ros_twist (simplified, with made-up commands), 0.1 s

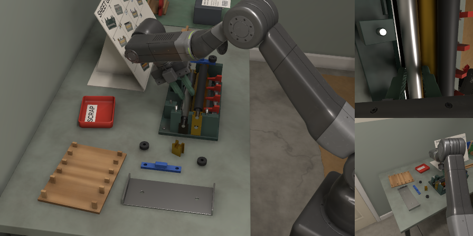R 639 -72 55, -46 -26 -85, -74 -42 53, 25. Base. Camera 2 912 901, 44 -64 -63, -80 -59 5

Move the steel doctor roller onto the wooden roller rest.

twist: {linear: {x: 0.000, y: 0.000, z: 0.000}, angular: {x: 0.00, y: 0.00, z: 0.00}}
gripper: {position: 0.000}
cmd_vel: {linear: {x: 0.000, y: 0.000}, angular: {z: 0.00}}
